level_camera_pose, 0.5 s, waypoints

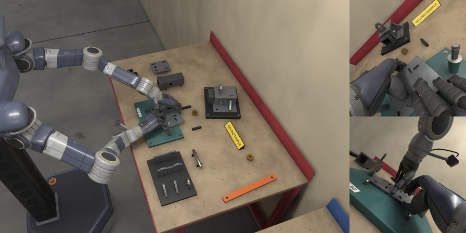R -74 1155 955, 58 67 47, 52 -74 42, 23, tips 14 27 124, 23 65 125, 6 66 125, -10 40 66, -22 39 59. L -36 1168 1014, -6 100 -2, -94 -6 -33, 96, tips 15 14 122, 21 -110 122, 4 -108 124, -13 -108 121, -28 -104 103. Base. Camera 1197, 0 76 65, 100 0 0
R481789489558567547552426542023t500500500i500500500m500500500r500500500l500500500 L491792503494600498406494467096t500500500i500500500m500500500r500500500l500500500 B500500500

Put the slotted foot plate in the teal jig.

R482789489558567547552425541020t501504499m500499500r500501499 L491792503494600498406494467092t500498500i501508503l500499499
